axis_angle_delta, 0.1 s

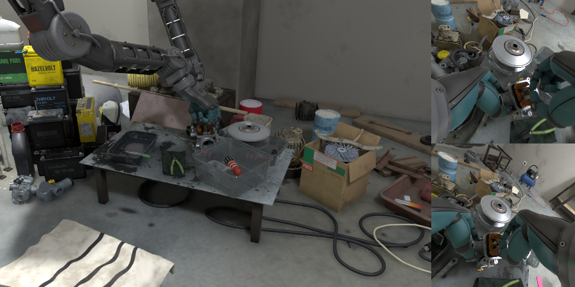R 485 16 100, 0 -1 -100, 95 -31 1, 0, tips 18 38 107, 19 54 109, 7 44 74, -10 40 66. L 478 67 59, -28 -69 -66, -89 -8 46, 18, tips 14 -24 124, 15 -68 125, 7 -45 63, -10 -43 56. Base. Camera 459 -1126 639, 4 89 -46, 100 -4 2

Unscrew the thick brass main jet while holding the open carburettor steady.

right position: -0.1 -0.1 -0.1; rotation: -0.60 0.80 0.07 0.1; thumb: 0.1 0.3 -0.2; index: 0.1 -0.4 -0.3; middle: 0.0 0.0 -0.2; ring: 0.0 0.0 -0.1
left position: -0.1 -0.1 0.0; gripper: 0.2; thumb: 0.2 -0.9 -0.2; index: 0.1 0.8 -0.2; middle: 0.0 0.0 0.0; ring: 0.0 0.0 0.0
